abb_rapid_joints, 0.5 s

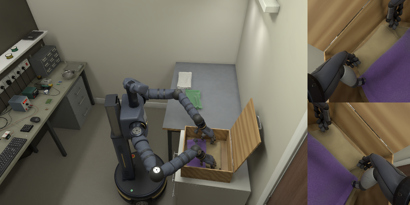R joints 91 73 -94 108 68 -60 43, 543 -356 73, -7 2 -100, 100 -2 -7, 50, tips 15 14 125, 21 79 125, 4 79 126, -12 79 121, -28 82 109. L joints 89 -2 -92 70 64 -65 53, 590 -151 74, -6 1 -100, -90 43 6, 48, tips 15 -16 124, 21 -79 125, 4 -79 126, -12 -80 122, -28 -82 110. Torso joints 593. Base. Camera 218 -1262 1517, -1 75 -67, 100 -4 -7
T_ROB_R: MoveAbsJ [90.8,72.9,-94.3,108.1,67.9,-60.1,42.9], vmax, fine, tool0;
T_ROB_R: g_MoveTo 49.8;
T_ROB_R: Set_thumb [15.1,14.2,124.6];
T_ROB_R: Set_index [20.7,78.7,125.1];
T_ROB_R: Set_middle [4.0,79.4,125.5];
T_ROB_R: Set_ring [-12.4,79.4,121.2];
T_ROB_R: Set_little [-27.7,81.7,109.2];
T_ROB_L: MoveAbsJ [88.7,-2.1,-91.6,69.7,63.9,-65.4,52.8], vmax, fine, tool0;
T_ROB_L: g_MoveTo 48.1;
T_ROB_L: Set_thumb [14.6,-15.9,124.5];
T_ROB_L: Set_index [20.9,-78.8,125.2];
T_ROB_L: Set_middle [3.7,-79.0,125.5];
T_ROB_L: Set_ring [-12.4,-79.8,121.8];
T_ROB_L: Set_little [-27.8,-81.6,109.6];
Set_torso [593.5];
Set_base [0.0,0.0,0.0];

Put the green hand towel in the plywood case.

T_ROB_R: MoveAbsJ [98.9,73.6,-92.5,109.5,72.5,-66.8,40.4], vmax, fine, tool0;
T_ROB_R: g_MoveTo 50.1;
T_ROB_R: Set_thumb [15.3,14.2,124.7];
T_ROB_R: Set_index [20.6,78.8,125.1];
T_ROB_R: Set_middle [4.0,79.3,125.6];
T_ROB_R: Set_ring [-12.3,79.5,121.2];
T_ROB_R: Set_little [-27.5,81.3,109.0];
T_ROB_L: MoveAbsJ [95.4,-1.2,-89.4,71.5,68.4,-68.4,51.8], vmax, fine, tool0;
T_ROB_L: g_MoveTo 49.0;
T_ROB_L: Set_thumb [14.7,-14.6,124.5];
T_ROB_L: Set_index [20.8,-78.7,125.2];
T_ROB_L: Set_middle [3.7,-79.0,125.6];
T_ROB_L: Set_ring [-12.4,-80.0,121.8];
T_ROB_L: Set_little [-27.8,-81.7,109.5];
Set_torso [591.2];
